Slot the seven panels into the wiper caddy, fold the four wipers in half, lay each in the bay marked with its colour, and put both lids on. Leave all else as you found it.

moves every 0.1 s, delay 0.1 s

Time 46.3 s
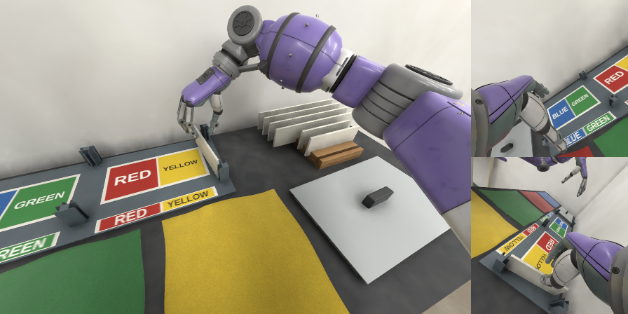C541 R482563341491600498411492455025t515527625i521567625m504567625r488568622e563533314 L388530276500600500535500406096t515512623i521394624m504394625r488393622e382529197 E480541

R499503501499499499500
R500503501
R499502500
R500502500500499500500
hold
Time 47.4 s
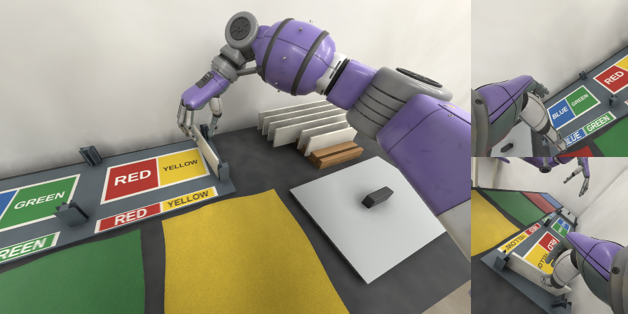C541 R481565342492600496413492452025t515527625i521567625m504567625r488568622e561534315 L388530276500600500535500406096t515512623i521394624m504394625r488393622e382529197 E480541

R500511500
R500512500499500500500
R500512501e500502500
R500510500
R501506500
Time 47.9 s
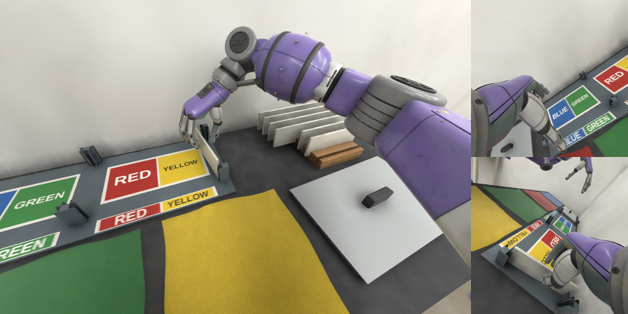C541 R481571342492600495413491452025t515527625i521567625m504567625r488568622e561537315 L388530276500600500535500406096t515512623i521394624m504394625r488393622e382529197 E480541

R500504500
hold
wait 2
Rt500506500i500495500m500496500r500495500
R501499499
Rt500506500i500494500m500496500r500495500
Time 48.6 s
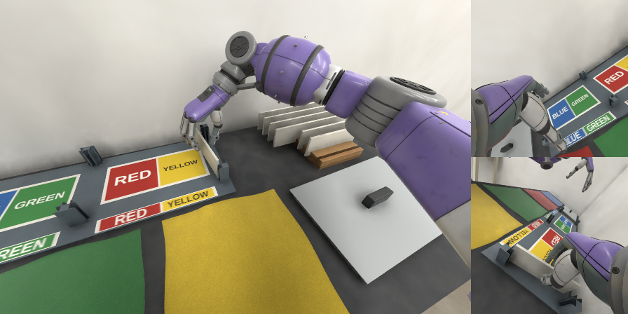C541 R481573342492600496413491452023t515528625i521566626m504566625r488567622e561537315 L388530276500600500535500406096t515512623i521394624m504394625r488393622e382529197 E480541

Rt500505500i500494500m500496500r500495500
Rt500505500i500494500m500496500r500495500
Rt500505500i500494500m500495500r500494500
Rt500505500i500494500m500495500r500494500
Rt500502500m500495501r500494500
